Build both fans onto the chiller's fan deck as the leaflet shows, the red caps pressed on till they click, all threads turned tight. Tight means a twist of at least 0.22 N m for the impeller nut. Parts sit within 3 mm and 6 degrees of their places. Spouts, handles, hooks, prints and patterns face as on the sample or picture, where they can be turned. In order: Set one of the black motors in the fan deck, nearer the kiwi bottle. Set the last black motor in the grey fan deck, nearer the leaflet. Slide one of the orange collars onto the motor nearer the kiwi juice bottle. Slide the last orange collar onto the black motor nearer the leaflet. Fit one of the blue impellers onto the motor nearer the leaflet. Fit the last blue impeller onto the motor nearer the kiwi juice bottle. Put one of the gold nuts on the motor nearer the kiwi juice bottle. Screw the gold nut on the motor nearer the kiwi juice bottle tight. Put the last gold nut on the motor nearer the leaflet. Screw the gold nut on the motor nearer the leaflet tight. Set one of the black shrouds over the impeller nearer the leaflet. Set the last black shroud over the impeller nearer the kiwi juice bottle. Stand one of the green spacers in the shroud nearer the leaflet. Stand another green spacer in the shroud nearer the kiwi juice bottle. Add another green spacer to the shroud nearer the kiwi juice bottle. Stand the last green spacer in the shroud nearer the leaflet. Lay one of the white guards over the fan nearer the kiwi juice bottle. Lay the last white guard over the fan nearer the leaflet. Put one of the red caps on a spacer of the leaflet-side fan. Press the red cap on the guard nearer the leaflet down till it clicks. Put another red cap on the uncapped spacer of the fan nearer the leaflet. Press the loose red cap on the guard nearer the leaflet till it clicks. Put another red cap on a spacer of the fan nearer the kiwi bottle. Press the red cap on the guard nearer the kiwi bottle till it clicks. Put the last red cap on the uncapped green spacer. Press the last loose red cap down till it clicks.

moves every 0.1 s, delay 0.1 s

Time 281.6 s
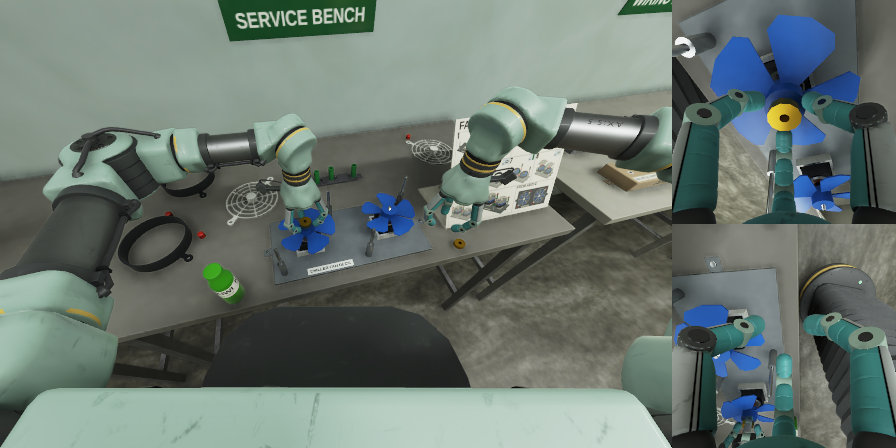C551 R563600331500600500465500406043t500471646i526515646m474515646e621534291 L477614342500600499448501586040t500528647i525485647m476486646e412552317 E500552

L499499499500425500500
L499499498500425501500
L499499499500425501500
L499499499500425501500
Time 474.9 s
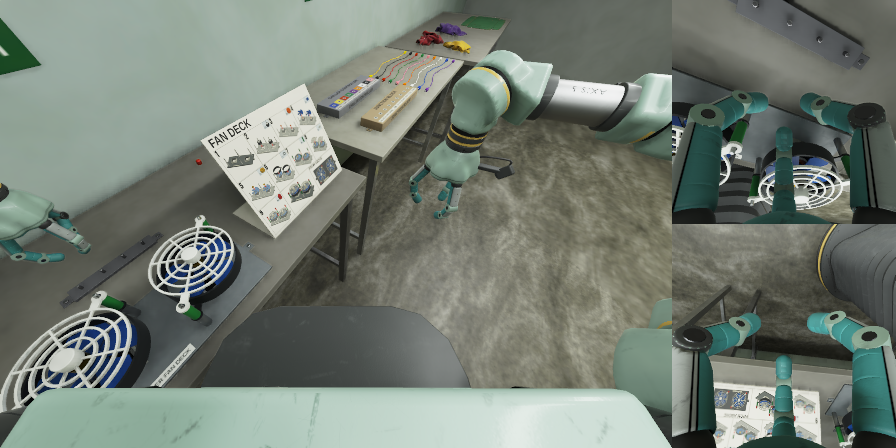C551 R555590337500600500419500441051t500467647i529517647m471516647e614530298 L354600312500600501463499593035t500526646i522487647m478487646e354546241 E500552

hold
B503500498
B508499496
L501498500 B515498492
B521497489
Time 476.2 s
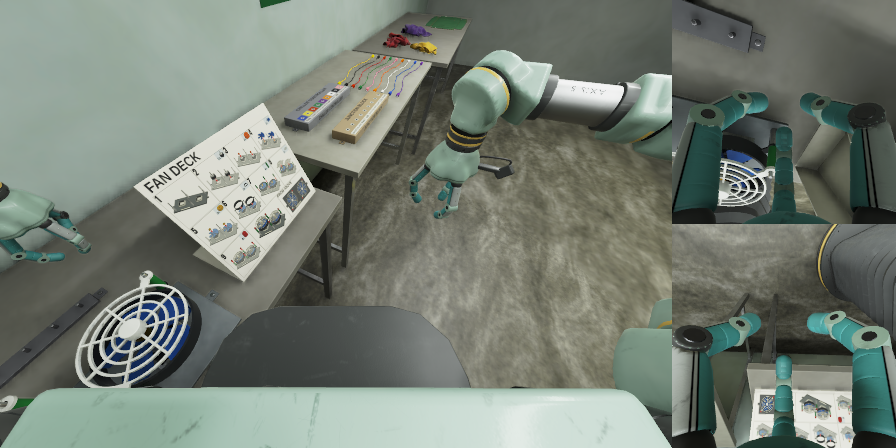C551 R555590337500600500419500441051t500467647i529517647m471516647e614530298 L355600312500600501463499593035t500526646i522487647m478487646e354546242 E500552

B556492471
B557491470
B558491470
L502498497500500500500 B558491470
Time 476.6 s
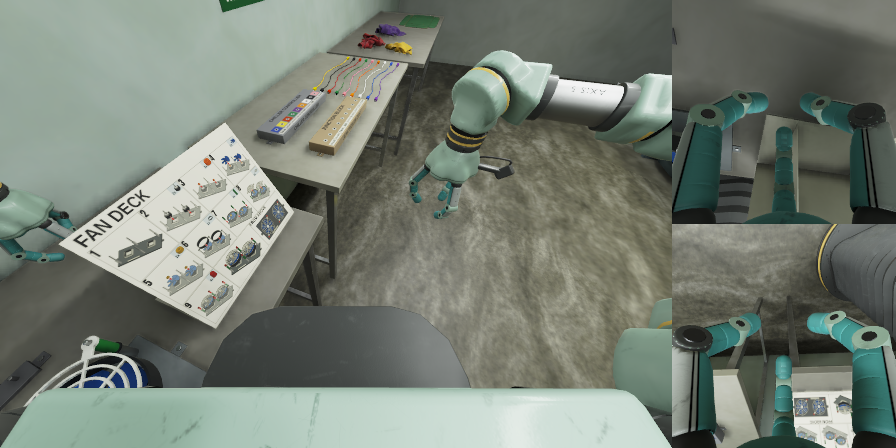C551 R555590337500600500419500441051t500467647i529517647m471516647e614530298 L355600312500600500463500593035t500526646i522487647m478487646e354546241 E500552

B556492470
B554492471
L501498498 B552492473
B549492474
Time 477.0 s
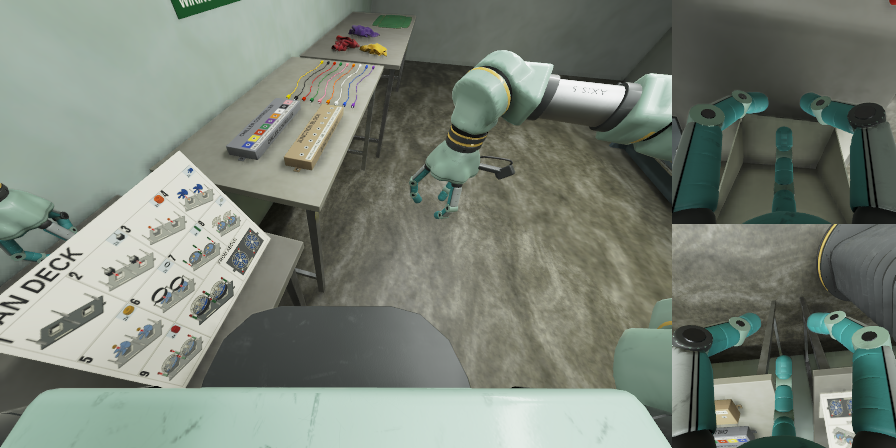C552 R555590336500600500419500441051t500467647i529517647m471516647e614530297 L355600312500600500463500593035t500526646i522487647m478487646e354546240 E500552

B545493476
B541494478
B537495481
B532495483
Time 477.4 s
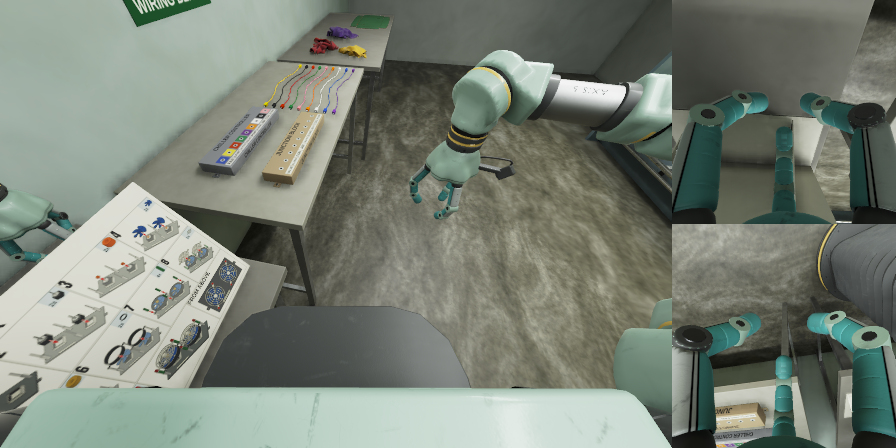C552 R555590336500600500419500441051t500467647i529517647m471516647e614530297 L354600311500600500463500593035t500526646i522487647m478487646e353546240 E500552

B527496486
B521497489
B515498492
B508499496
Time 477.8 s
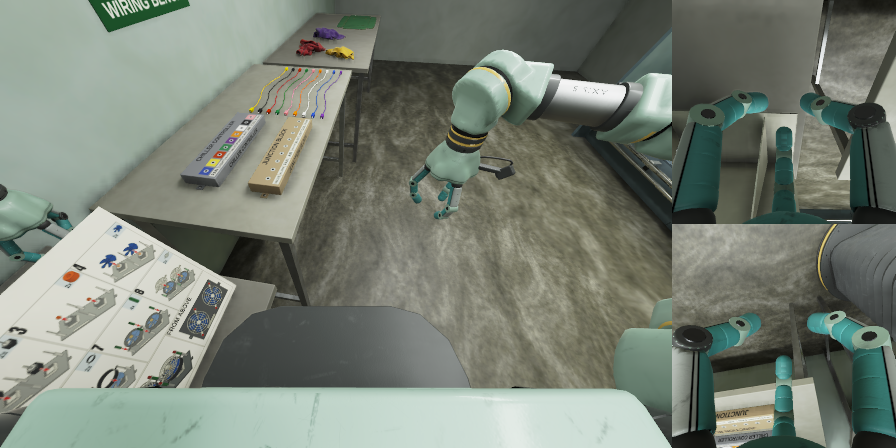C552 R555590336500600500419500441051t500467647i529517647m471516647e613529296 L354600311500600500463500593035t500526646i522487647m478487646e353546238 E500552

hold
hold
hold
hold
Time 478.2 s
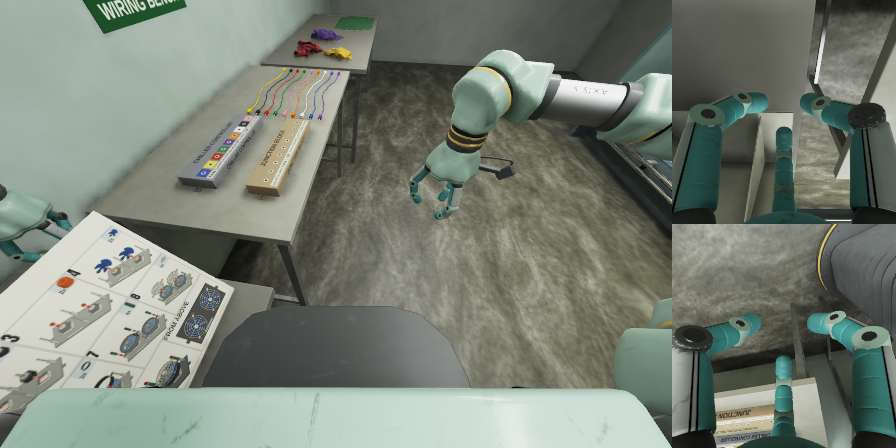C551 R555590336500600500419500441051t500467647i529517647m471516647e614530298 L354600312500600501463499593035t500526646i522487647m478487646e354546241 E500552

hold
hold
hold
hold
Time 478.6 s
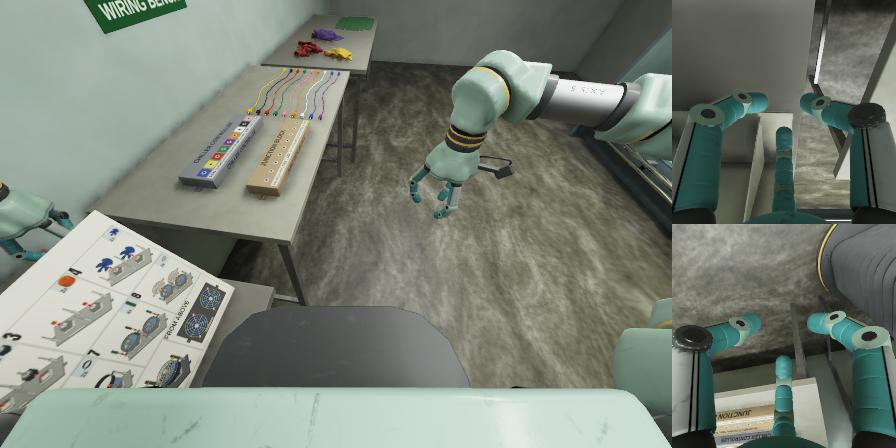C551 R555590337500600500419500441051t500467647i529517647m471516647e614530297 L354600312500600500463500593035t500526646i522487647m478487646e354546241 E500552

hold
L491495496
R501499499 L478493495
L458493493
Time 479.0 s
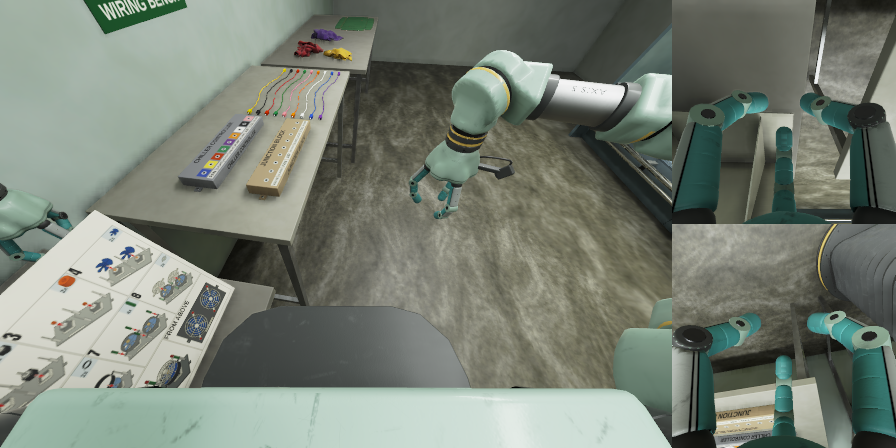C551 R555590337500600500419500441051t500467647i529517647m471516647e614530298 L353600312500600500463500593035t500526646i522487647m478487646e354546241 E500552

L441495490
L430500488
L427507486
L432520487
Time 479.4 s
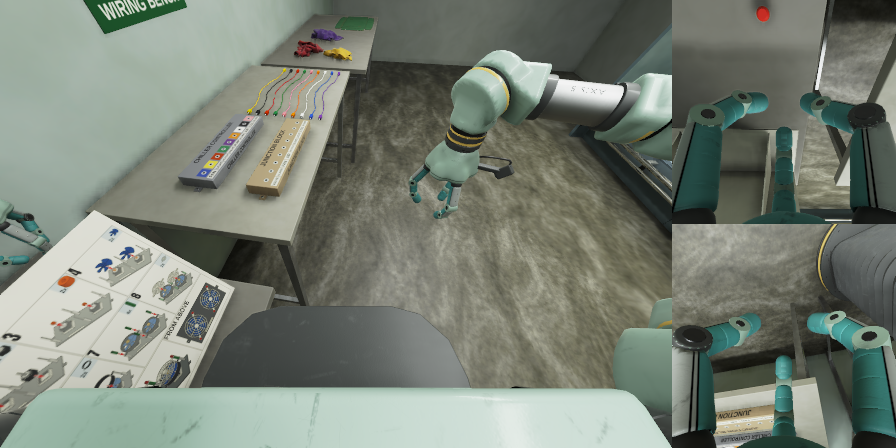C551 R555590337500600500419500441051t500467647i529517647m471516647e614530298 L333600309501600500463500593035t500526646i522487647m478487646e354546241 E500552

L442534489
L460551492
L478562495
L492561497
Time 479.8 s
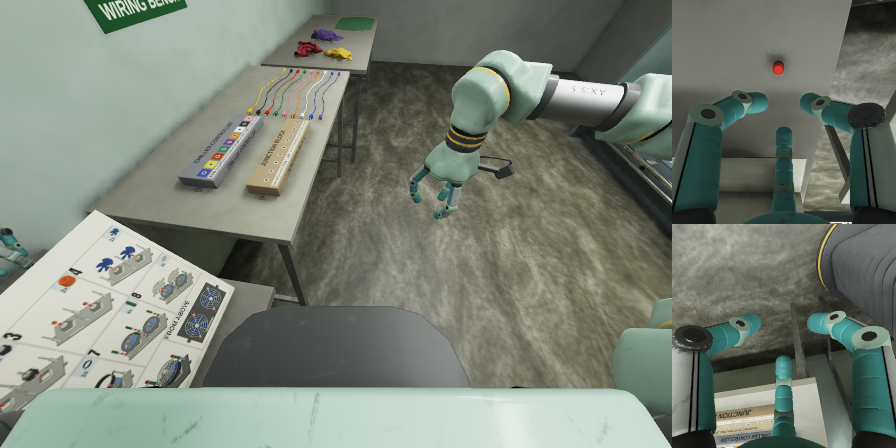C551 R555590337500600500419500441051t500467647i529517647m471516647e614530298 L318610307501600500463500593035t500526646i522487647m478487646e354547245 E500552

L498552498
L500533498
L501517498
hold
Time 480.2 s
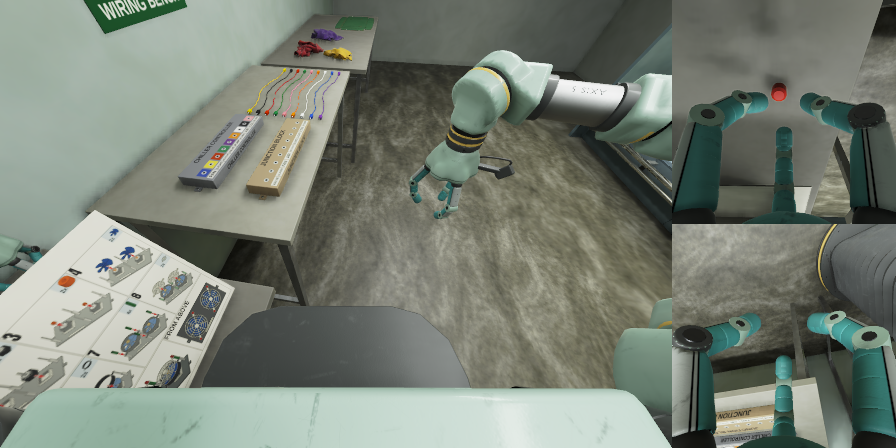C551 R555590337500600500419500441051t500467647i529517647m471516647e614530298 L317626306500600500463500593035t500526646i522487647m478487646e355550248 E500552

hold
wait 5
L502497499
hold
hold
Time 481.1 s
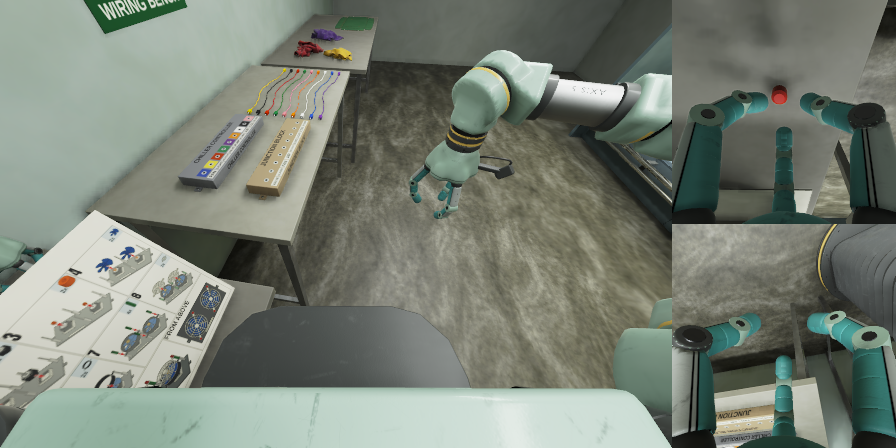C551 R555590337500600500419500441051t500467647i529517647m471516647e614530298 L317627306500600500463500593035t500526646i522487647m478487646e355551248 E500552

hold
hold
L502505497
L502513496
L502522494
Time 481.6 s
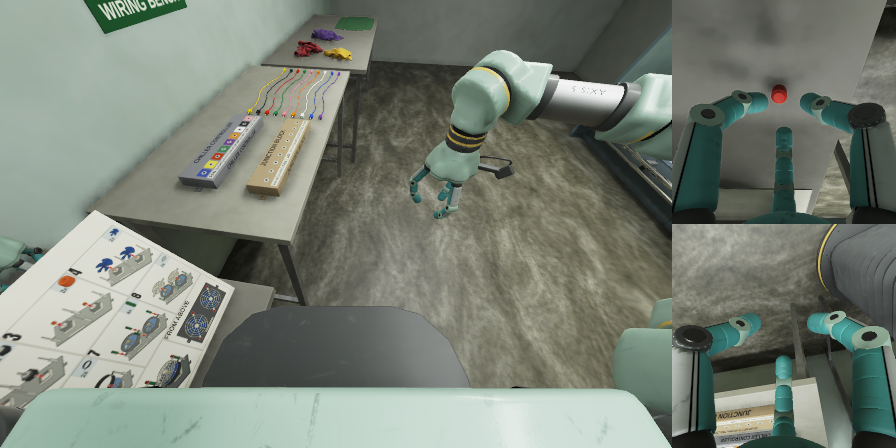C551 R555590337500600500419500441051t500467647i529517647m471516647e614530298 L317628306500600500463500593035t500526646i522487647m478487646e355551248 E500552

L502527495t500497500i496502499m503502500
L502525495t500489500i489506499m510506500
L502520497t500489500i490506500
Lt500499499i498501499m502501499
